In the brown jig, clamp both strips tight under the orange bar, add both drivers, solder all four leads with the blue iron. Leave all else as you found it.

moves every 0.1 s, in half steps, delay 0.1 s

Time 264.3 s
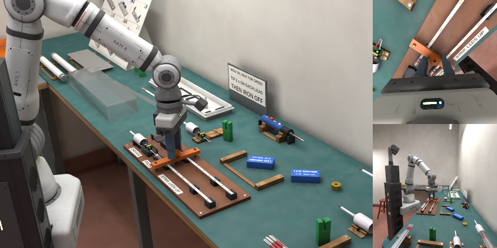C526 R479679578500600500469500405035e402569581

hold
R500500500500502500465
hold
hold
R500500500
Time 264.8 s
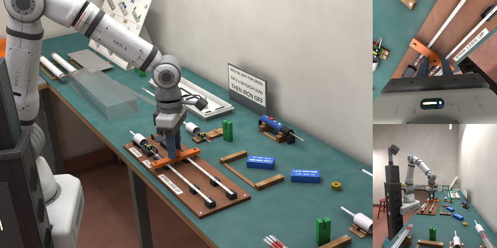C526 R479679578500600500469500405027e402569581

hold
hold
R500500500500512500500
R500500500500534500500
R500500500500562500500
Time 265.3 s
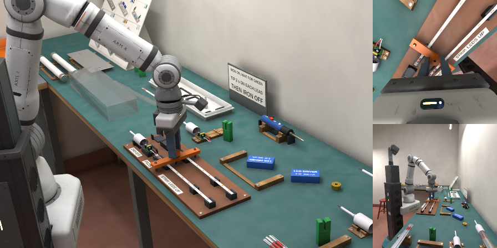C526 R479679578500600500466500406026e402569581

R500500500500590500500
R500500500500606500500
R500500500498610501500
R500500500498612501500
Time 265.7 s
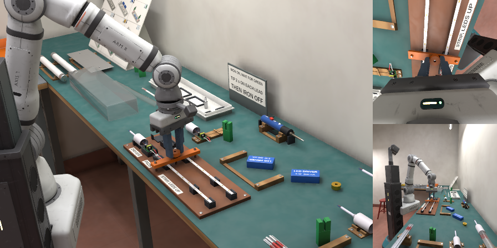C526 R479679578500600500419500441026e402569581

R499500498498612501500
R499500498498612501500
R497500499498612501500
R497500499498612501500
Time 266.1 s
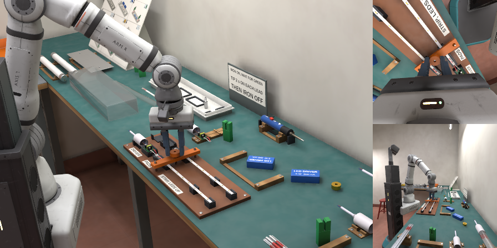C526 R479679578500600501402500519026e402569581

R497500499498612501500
R497500499498612501500
R497500499499612503500
R497500499499612503500
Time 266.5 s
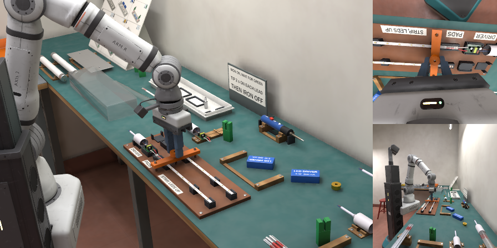C526 R480679578501600501447500585026e402569581

R498500501499612503500
R498500501498612501500
R498500501498610501500
R498500501499610503500
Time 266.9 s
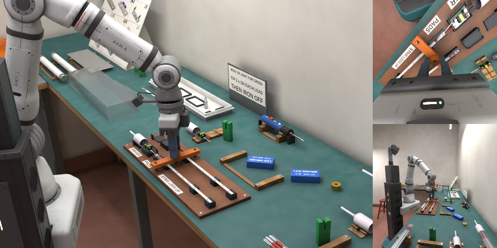C526 R480679578501600501527499596026e402569581

R498500501499612503500
R498500501499612503500
R498500501498612501500
R498500501498612501500
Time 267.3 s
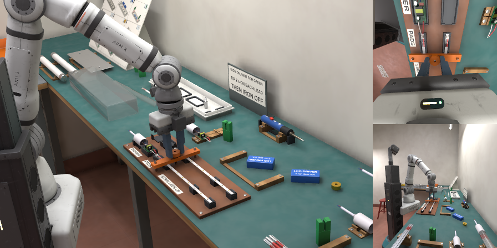C526 R480679578501600500588499547026e402569581

R498500501499612503500
R499500503501612502500
R499500503500612500500
R499500503498612501500
